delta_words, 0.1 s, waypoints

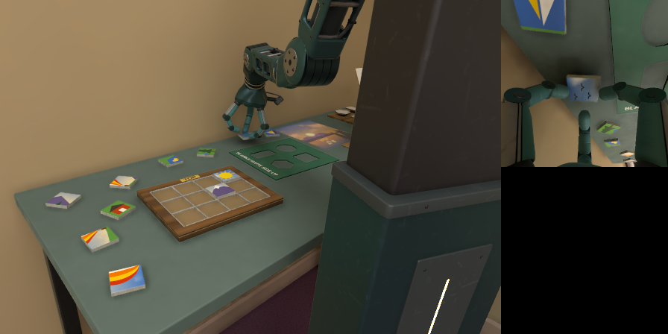R -7 354 1006, -19 98 -7, -14 -10 -99, 42, tips 0 -35 141, 28 16 138, -18 10 132. Base. Camera 376, 2 42 91, 100 -4 0

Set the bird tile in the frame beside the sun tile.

R left 20 up 40 near 50 tipaway 0 close 15t500511492i488493493m501499500 B500500501
